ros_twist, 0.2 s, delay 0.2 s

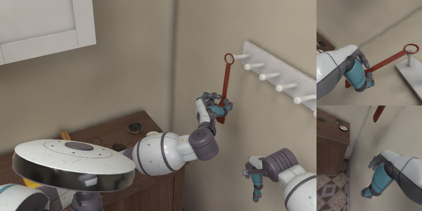R 621 -399 990, 1 1 -100, 97 26 1, 87, tips 21 4 153, 30 111 155, 6 111 155. L 808 -241 1215, 82 -57 2, -57 -82 3, 8, tips 25 -37 134, 27 -74 135, 9 -56 78. Camera -356 -306 1992, 79 22 -58, 27 -96 1

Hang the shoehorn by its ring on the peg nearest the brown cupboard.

right_twist: {linear: {x: -0.001, y: -0.001, z: 0.000}, angular: {x: 0.00, y: 0.00, z: 0.00}}
right_gripper: {position: 0.087}
right_thumb: {thumb_x: 0.000, thumb_y: 0.000, thumb_z: 0.000}
right_index: {index_x: 0.000, index_y: 0.000, index_z: 0.000}
right_middle: {middle_x: 0.000, middle_y: 0.000, middle_z: 0.000}
left_twist: {linear: {x: 0.039, y: -0.037, z: -0.005}, angular: {x: 0.00, y: 0.00, z: 0.00}}
left_gripper: {position: 0.000}
left_thumb: {thumb_x: 0.000, thumb_y: 0.000, thumb_z: 0.000}
left_index: {index_x: 0.000, index_y: 0.000, index_z: 0.000}
left_middle: {middle_x: 0.000, middle_y: 0.000, middle_z: 0.000}
